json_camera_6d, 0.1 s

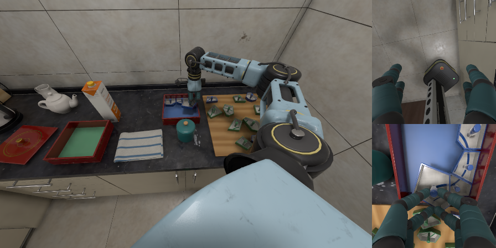R 40 -132 678, 1 62 78, -10 -78 62, 9, tips 19 -13 131, 19 12 131, -19 6 128, -19 -7 128. L -463 345 185, 0 62 78, 14 -78 61, 112, tips 19 66 131, 19 -66 131, -19 -66 131, -19 66 131. Base. Head -40 52. Camera 1300, 0 -62 -78
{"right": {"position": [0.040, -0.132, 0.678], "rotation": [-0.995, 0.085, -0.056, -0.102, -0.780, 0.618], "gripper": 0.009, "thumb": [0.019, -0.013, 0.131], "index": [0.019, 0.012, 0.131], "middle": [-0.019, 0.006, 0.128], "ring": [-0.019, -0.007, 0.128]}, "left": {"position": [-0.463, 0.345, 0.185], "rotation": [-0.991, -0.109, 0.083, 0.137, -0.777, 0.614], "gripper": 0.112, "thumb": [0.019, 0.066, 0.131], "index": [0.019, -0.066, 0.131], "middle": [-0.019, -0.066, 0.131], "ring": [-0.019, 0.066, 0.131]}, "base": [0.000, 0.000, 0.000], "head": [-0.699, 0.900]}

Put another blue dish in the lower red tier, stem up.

{"right": {"position": [-0.031, -0.112, 0.661], "rotation": [-0.918, 0.310, -0.247, -0.396, -0.715, 0.576], "gripper": 0.000, "thumb": [0.019, -0.007, 0.129], "index": [0.019, 0.002, 0.127], "middle": [-0.019, 0.004, 0.127], "ring": [-0.019, -0.005, 0.127]}, "left": {"position": [-0.463, 0.345, 0.185], "rotation": [-0.991, -0.109, 0.082, 0.137, -0.778, 0.614], "gripper": 0.112, "thumb": [0.019, 0.066, 0.131], "index": [0.019, -0.066, 0.131], "middle": [-0.019, -0.066, 0.131], "ring": [-0.019, 0.066, 0.131]}, "base": [0.000, 0.000, 0.000], "head": [-0.698, 0.900]}
